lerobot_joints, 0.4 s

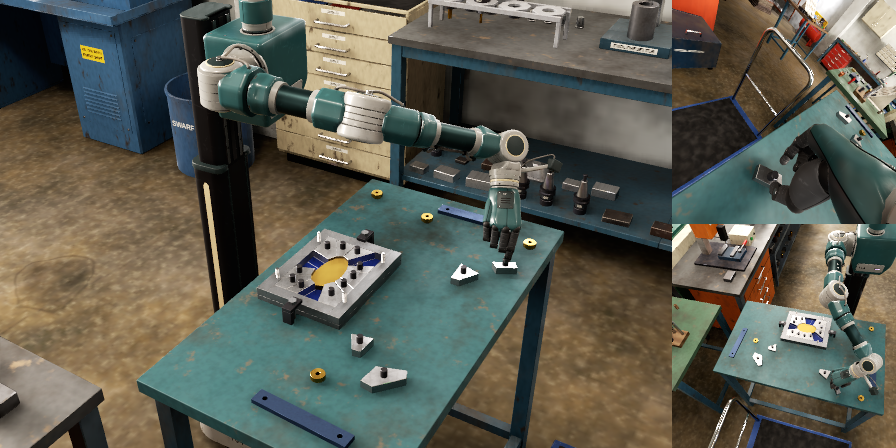R joints 89 1 -116 44 -106 87 -63, 700 -66 53, 0 0 -100, 34 -94 0, 14, tips 15 26 124, 15 68 126, 7 43 74, -10 41 66, -22 39 60. Torso joints 702. Base. Camera 1051 -1426 993, -42 74 -53, 88 48 -3
{"j1.pos": 88.6, "j2.pos": 1.1, "j3.pos": -115.7, "j4.pos": 43.6, "j5.pos": -106.4, "j6.pos": 86.5, "j7.pos": -63.0, "grip.pos": 15, "thumb_x.pos": 14.7, "thumb_y.pos": 26.5, "thumb_z.pos": 124.4, "index_x.pos": 14.9, "index_y.pos": 67.8, "index_z.pos": 125.7, "middle_x.pos": 6.7, "middle_y.pos": 43.4, "middle_z.pos": 74.0, "ring_x.pos": -9.9, "ring_y.pos": 40.5, "ring_z.pos": 65.9, "little_x.pos": -21.7, "little_y.pos": 38.9, "little_z.pos": 59.8, "t1.pos": 702.3, "forward.pos": 0.0, "left.pos": 0.0, "turn_left.pos": 0.0}

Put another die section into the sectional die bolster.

{"j1.pos": 87.3, "j2.pos": 1.1, "j3.pos": -116.2, "j4.pos": 43.7, "j5.pos": -107.2, "j6.pos": 84.7, "j7.pos": -63.3, "grip.pos": 5, "thumb_x.pos": 14.7, "thumb_y.pos": 32.5, "thumb_z.pos": 124.4, "index_x.pos": 14.8, "index_y.pos": 59.6, "index_z.pos": 125.8, "middle_x.pos": 6.6, "middle_y.pos": 43.5, "middle_z.pos": 74.2, "ring_x.pos": -9.9, "ring_y.pos": 40.5, "ring_z.pos": 65.0, "little_x.pos": -21.5, "little_y.pos": 38.9, "little_z.pos": 59.9, "t1.pos": 702.3, "forward.pos": -0.1, "left.pos": -0.1, "turn_left.pos": 0.0}
